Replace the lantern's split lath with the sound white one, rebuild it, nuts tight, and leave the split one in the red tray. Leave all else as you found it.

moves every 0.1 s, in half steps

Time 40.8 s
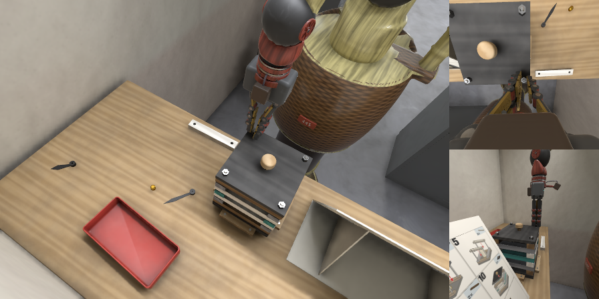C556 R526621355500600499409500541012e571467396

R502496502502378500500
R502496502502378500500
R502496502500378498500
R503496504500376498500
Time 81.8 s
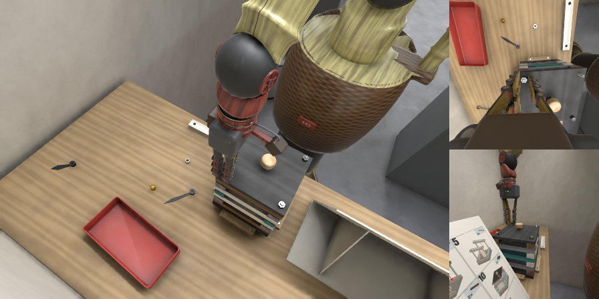C556 R508621325500600500564500577020e558476378

R500496502500626500500
R500498502500626502500
R500496502500626502500
R502496502500622502488
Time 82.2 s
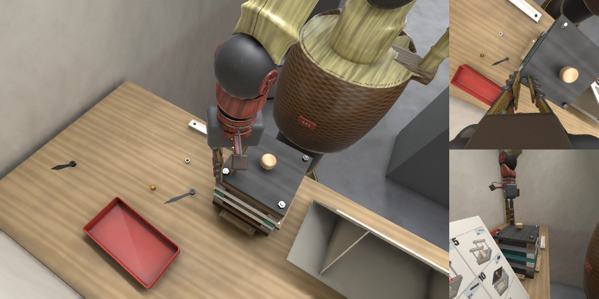C556 R508621325500600501600500498020e558476378

R500496502498608500500
R500498502498588500500
R501498504500552500500
R500496502500520500500
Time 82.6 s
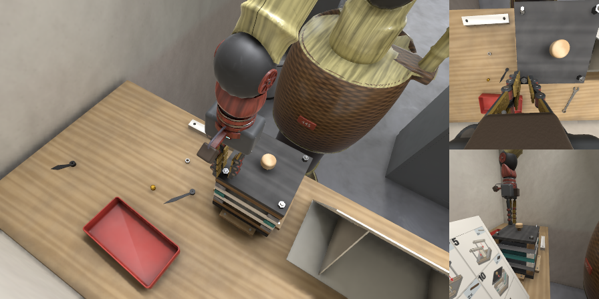C556 R508621325500600500586500449016e558476378

R500496502
hold
hold
R500496502500500500495
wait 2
R500496502500452500500
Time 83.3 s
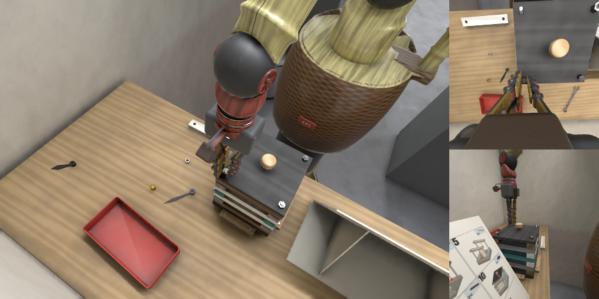C556 R508621325500600500586500448012e558476378

R500496502500404500500
R500496502500380500500
R500496502500378500500
R500496502500378500500
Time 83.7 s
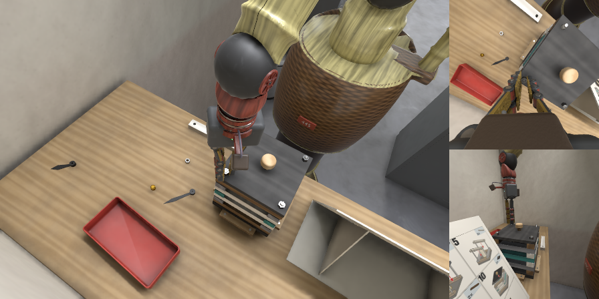C556 R508621325500600500598500522012e558476378

R502496502500378498500
R502496502500378498500
R502496502500378498500
R502496502500378498500
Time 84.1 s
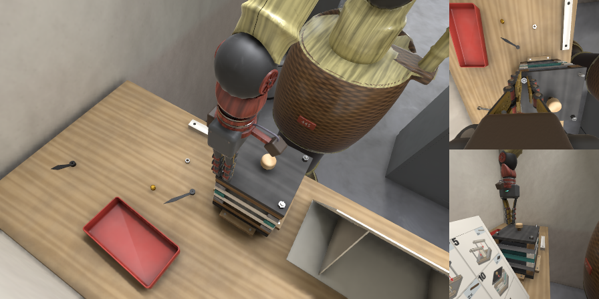C556 R508621325500600500546500589012e558476378

R502496502500378498500
R502496502500378498500
R503496504500378500500
R503496504500378500500
